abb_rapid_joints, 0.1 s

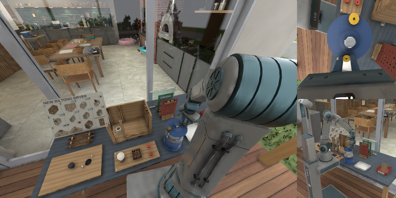R joints 57 4 29 132 -3 44 41, 353 -162 217, 1 0 -100, 92 38 0, 22. Torso joints 498. Base. Camera 7 134 758, 75 -14 -65, -18 -98 0
MoveAbsJ [57.2,4.2,29.2,132.0,-2.8,44.1,41.5], vmax, fine, tool0;
g_MoveTo 22.3;
Set_torso [497.6];
Set_base [0.0,0.0,0.0];

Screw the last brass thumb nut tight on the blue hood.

MoveAbsJ [54.8,4.1,26.6,132.0,-1.9,44.1,67.6], vmax, fine, tool0;
g_MoveTo 0.3;
